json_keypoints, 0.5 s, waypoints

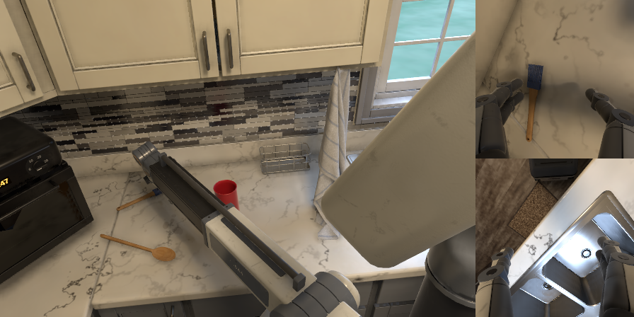R 663 -12 171, 0 0 -100, 0 100 0, 126, tips 0 -75 146, 12 74 147, -12 74 147. L 243 909 62, 28 28 -92, -16 -93 -34, 97, tips 0 57 145, 12 -57 147, -12 -57 147. Camera -279 15 870, 59 57 -57, 65 -75 -7
{"right": {"points": [663.2, -12.2, 291.4, 663.0, -85.4, 171.5, 663.0, 60.7, 171.3], "thumb": [0.0, -74.9, 145.6], "index": [11.5, 73.6, 146.7], "middle": [-11.5, 73.6, 146.7]}, "left": {"points": [208.8, 874.5, 172.0, 233.2, 854.2, 42.3, 251.9, 963.0, 81.7], "thumb": [0.0, 57.5, 145.5], "index": [11.5, -56.9, 146.7], "middle": [-11.5, -56.9, 146.7]}}

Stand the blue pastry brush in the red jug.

{"right": {"points": [663.3, -12.1, 291.3, 663.1, -85.2, 171.3, 663.1, 60.9, 171.3]}, "left": {"points": [198.9, 893.4, 154.5, 261.9, 911.0, 37.9, 205.4, 1004.7, 80.8], "thumb": [0.0, 57.4, 145.1], "index": [11.5, -57.0, 147.0], "middle": [-11.5, -57.0, 147.0]}}
